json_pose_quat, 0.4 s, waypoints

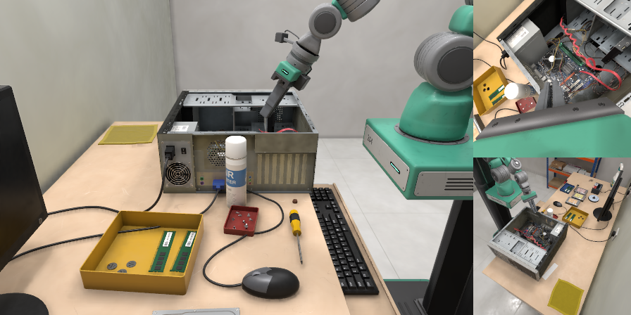R 450 -92 212, 47 -15 -87, -48 -87 -10, 6. Camera 520 797 497, 1 -90 -43, -100 -1 -1
{"arm": {"position": [0.450, -0.092, 0.212], "rotation": [0.014, 0.934, -0.252, 0.254], "gripper": 0.006}}

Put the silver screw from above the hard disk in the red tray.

{"arm": {"position": [0.473, 0.054, 0.196], "rotation": [0.015, 0.920, -0.129, 0.371], "gripper": 0.000}}
